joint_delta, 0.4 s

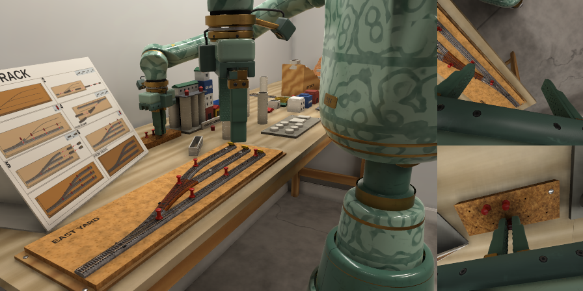R joints 58 43 -67 66 -140 92 33, 521 -361 22, 0 -1 -100, -64 -77 0, 9. L joints 95 48 -101 121 -125 97 -136, 384 190 181, 1 0 -100, 0 100 0, 110. Torso joints 425. Base. Camera 462 708 318, -10 -94 -31, -99 12 -3

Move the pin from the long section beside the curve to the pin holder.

R496497501491503493497491 L500500500499500500500500 B500500500
